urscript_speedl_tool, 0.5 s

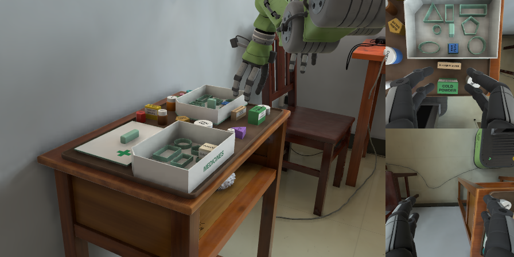R 379 274 1285, 0 100 0, -49 0 -87, 126, tips 18 -74 147, 18 74 147, -18 74 147, -18 -74 147. L 167 313 1084, -18 98 11, 52 0 85, 63, tips 18 40 147, 18 -39 146, -18 -39 147, -18 39 147. Base. Camera 405, 1 37 93, 100 -2 0

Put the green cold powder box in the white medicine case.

speedl(in_tool([0.000, 0.000, 0.000, 0.00, 0.00, 0.00]), a=5) # right
rq_move(0) # right
set_thumb([0.000, 0.000, 0.000]) # right
set_index([0.000, 0.000, 0.000]) # right
set_middle([0.000, 0.000, 0.000]) # right
set_ring([0.000, 0.000, 0.000]) # right
speedl(in_tool([-0.102, -0.008, 0.024, -0.01, -0.36, 0.01]), a=5) # left
rq_move(126) # left
set_thumb([0.000, 0.000, 0.000]) # left
set_index([0.000, 0.000, 0.000]) # left
set_middle([0.000, 0.000, 0.000]) # left
set_ring([0.000, 0.000, 0.000]) # left
set_base([0.000, 0.000, 0.000])
